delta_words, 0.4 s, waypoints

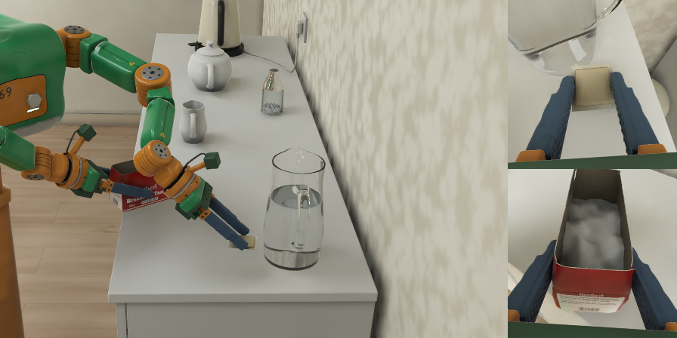R -209 698 1305, 71 45 53, 59 1 -80, 65. L 9 730 1178, 74 67 -4, -5 0 -100, 39. Camera 797, 2 44 90, 100 -4 0

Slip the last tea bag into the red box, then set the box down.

R right 75 down 1 away 16 ccw 12 close 2 L left 15 up 122 away 31 tipaway 3 cw 12 tipleft 16 close 4
